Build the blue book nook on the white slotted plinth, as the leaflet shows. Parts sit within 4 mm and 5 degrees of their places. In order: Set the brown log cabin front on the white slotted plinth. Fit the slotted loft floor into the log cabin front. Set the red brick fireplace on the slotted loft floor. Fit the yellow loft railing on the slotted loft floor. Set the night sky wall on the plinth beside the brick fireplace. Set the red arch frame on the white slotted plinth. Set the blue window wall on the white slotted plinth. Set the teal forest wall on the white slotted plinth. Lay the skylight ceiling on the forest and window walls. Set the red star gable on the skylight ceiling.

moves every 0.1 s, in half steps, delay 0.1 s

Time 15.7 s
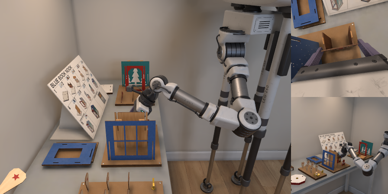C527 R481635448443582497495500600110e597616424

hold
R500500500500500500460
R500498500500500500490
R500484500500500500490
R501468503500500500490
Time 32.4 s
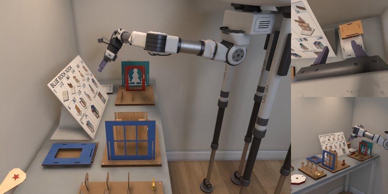C527 R432607555442581493487500599072e512554485

R566480414500500500500e541468400
R562484412499500502500e548468405
R559488410499502502500
R557492406
R557496406500502500500
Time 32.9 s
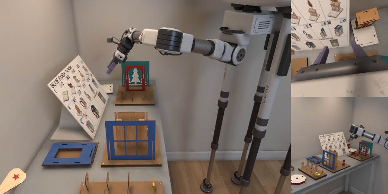C527 R449603532440580493489500599072e523546458

R554498406499502502500
R554502406
R554506406502502501500
R554510406501502503500
R554510406
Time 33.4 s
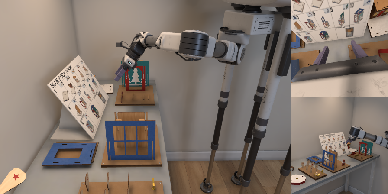C527 R463603507438579495491500600072e543544435

R555514409499502502500e598502437
R554518411e602508442
R555524412499502502500e608512448
R557528413501502503500e611516458
R559530414501502503500
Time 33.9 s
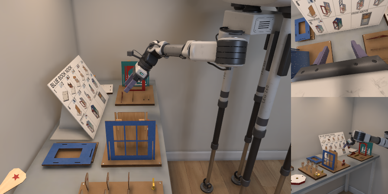C527 R478608483436577495492500600072e569546419

R561532418
R560538422499502502500
R563544426499502502500e615522489
R565548430501502503500e613520499
R566552436
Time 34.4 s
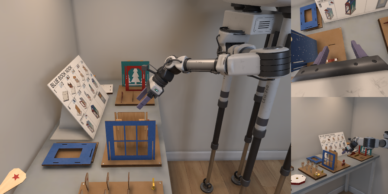C527 R494618462435576496494500600072e600552412

R563552448501502503500
R555550460
R543544471500502500500
R531536482500502500500
R515520491
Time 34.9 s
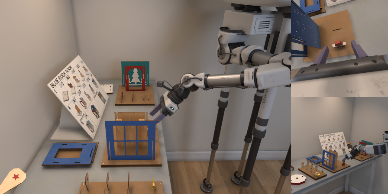C527 R508631450433574497496500600072e624559415

hold
hold
R487516498
R475530498e469526489
R469534499
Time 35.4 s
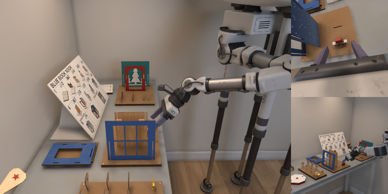C527 R508634450433574497496500600072e626562415

R472528499
R479524499
R484520499
R490512501
hold
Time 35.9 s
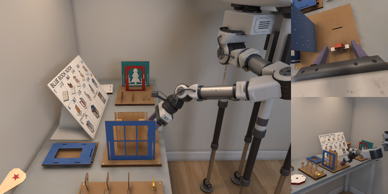C527 R502641449433574497496500600072e619569413

R500500500
R501498498500500500460
R500500500500500500460
R500500500500500500460
hold
hold
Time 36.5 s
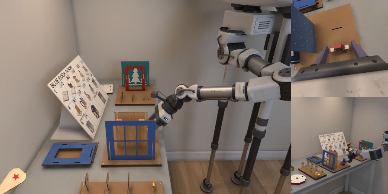C527 R502641449433574497496500600071e618570413

R500500500500500500460
R500500500500500500490
R500500500500500500490
R500496500500500500490
R498484499
R495472504
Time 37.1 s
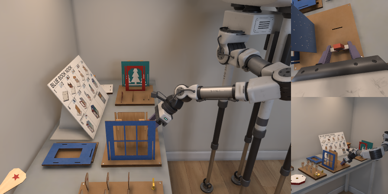C527 R502641449433574497496500600051e618570413

R482468520
R467470540500498500500e445500493
R450474563e414508489
R438476577499498502500
R434478586
